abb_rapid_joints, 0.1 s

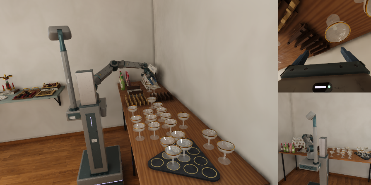R joints 39 65 -58 58 31 56 44, 315 -689 163, -26 -43 -86, 86 -52 0, 110. Torso joints 509. Base. Camera -1684 -230 729, 94 -13 -31, -16 -99 -6
MoveAbsJ [39.1,65.5,-57.6,57.5,30.8,55.6,43.7], vmax, fine, tool0;
g_MoveTo 109.9;
Set_torso [509.4];
Set_base [0.0,0.0,0.0];

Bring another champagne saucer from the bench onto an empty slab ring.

MoveAbsJ [39.2,65.4,-57.5,57.6,30.9,55.5,43.5], vmax, fine, tool0;
g_MoveTo 110.0;
Set_base [9.9,0.0,0.5];
